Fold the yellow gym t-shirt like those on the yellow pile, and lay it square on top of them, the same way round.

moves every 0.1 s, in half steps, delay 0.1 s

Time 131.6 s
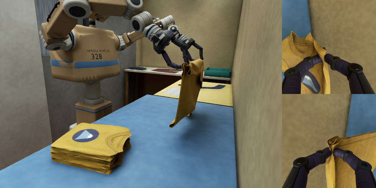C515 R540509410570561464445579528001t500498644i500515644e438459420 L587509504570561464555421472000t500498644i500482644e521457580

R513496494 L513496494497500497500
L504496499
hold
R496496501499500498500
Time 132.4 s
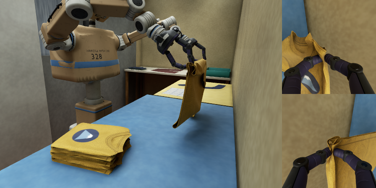C515 R542509409571560463447580527001t500498644i500515644e439459420 L590509503571560464554420473000t500498644i500482644e521458580

hold
hold
hold
hold
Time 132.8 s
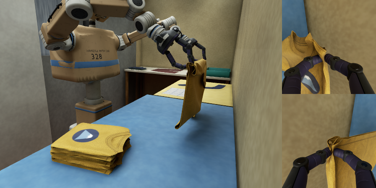C515 R542509409571560463447580527001t500498644i500515644e439459420 L590509503571560464554420473000t500498644i500482644e521458580

hold
hold
hold
hold
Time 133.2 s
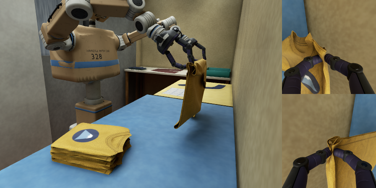C515 R542509409571560463447580527001t500498644i500515644e439459420 L590509503571560464554420473000t500498644i500482644e521458580

hold
R485508506501500502500 L485506506502500501500
R422554538506500513500 L422554538508500512500
R353604573514500525500 L353604573514500525500
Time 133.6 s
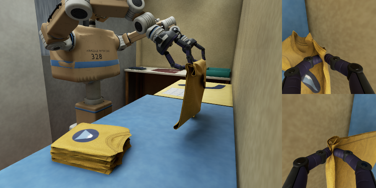C515 R536513412569563464444578529001t500498644i500515644e437460418 L584513505569563465556422471000t500498644i500482644e522458582

R318646590516500533500e468526457 L319648591516500533500
R321678587517500535500e496548474 L324678590518500534500
R347678575516500533500e515562487 L348680579518500532500
R384642558512500528500 L384644559514500527500
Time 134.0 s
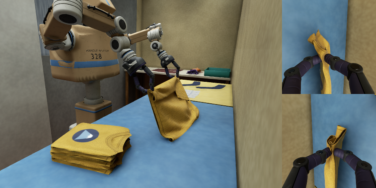C515 R501547430554580473429561536001t500498644i500516645e434468411 L549548524554580473571440463000t500498644i500482644e526467588

R414602542510500520500 L415602544510500520500
R432576533506500515500 L432574533506500515500
R456546521505500509500 L456546521505500509500
R480518510 L480518510
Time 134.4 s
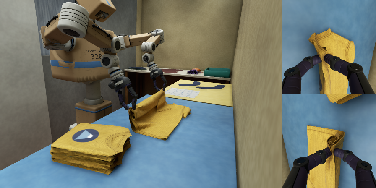C515 R487565437546586477423551539001t500498644i500516645e437477411 L535565531545586477577449461000t500498643i500482644e528476585

L495502504
R498498501501500502500
hold
hold
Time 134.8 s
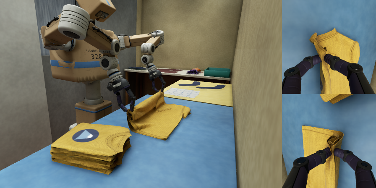C515 R487565437544587477423550539001t500498644i500516645e437477411 L535565531545587477577450460000t500498643i500482644e528477585

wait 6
R502492499 L502492499
R505486496499500498500 L505486496499500498500
R513476494 L512476492
R520468490497500497500 L517468489499500496500
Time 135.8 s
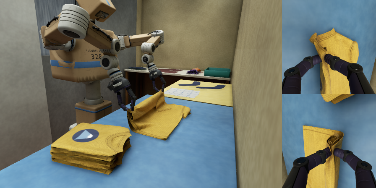C515 R488564436545586477423550539001t500498644i500516645e436476411 L536564530545586477577449461000t500498643i500482644e527475585

R527460486496500495500 L525460486496500495500
R531456485496500495500 L533454484496500493500
R533452484496500495500 L533452484
R535452483496500493500 L535450483498500494500e494472508
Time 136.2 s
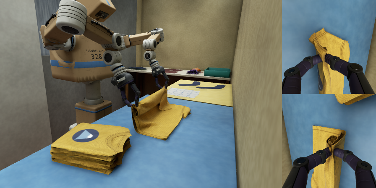C515 R494556433547585476425553538001t500498644i500516645e435472411 L542556527548584475575446462000t500498643i500482644e527471587

R533452484496500493500 L533452484498500492500
R533452484498500492500 L532452482496500493500
R533452484498500494500 L533454484496500493500
R533452484496500495500e498478507 L533454484496500493500
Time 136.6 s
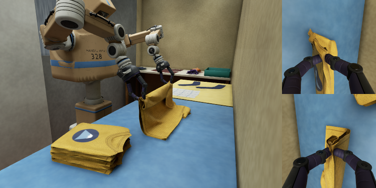C515 R502546429551582474427558537001t500498644i500516645e434468411 L549546523551582474573443463000t500498644i500482644e525466588

R533454484496500495500e498478507 L533452484
R533454484496500493500 L531452485498500494500
R533454484498500492500 L532452482496500493500
R533452484496500493500 L532454482496500493500
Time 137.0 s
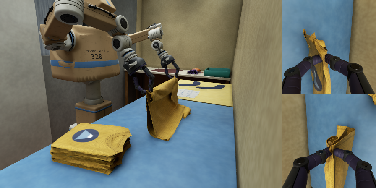C515 R509537426554579472429561536001t500498644i500516645e433463412 L557537519554579472570439464000t500498644i500482644e524463588

R530454483496500493500 L531454485496500493500
R531454485496500493500 L531452485498500492500
R531454485496500493500 L531452485497500490500
R531452485495500491500 L531454485495500491500
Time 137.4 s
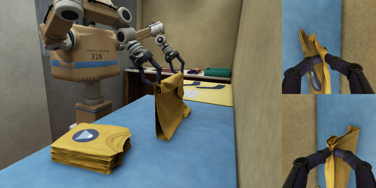C515 R516528422558576470432565534001t500498644i500516645e433461414 L564528516558576471567435465000t500498644i500482644e523460588

R531452485497500490500 L531454485495500491500
R531452485495500491500 L531452485495500491500
R531452485495500491500 L531450485495500491500
R529452485495500491500 L529452485495500491500e492484488
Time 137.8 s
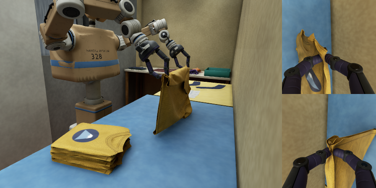C515 R523519418562572468436570532001t500498644i500516645e434458416 L571518512562571468564430467000t500498644i500482644e522458587

R529454485495500491500 L529454485495500491500
R531454485495500489500 L531452485495500489500
R531456485495500489500 L531456485495500491500
R533458484495500491500 L533458484495500491500
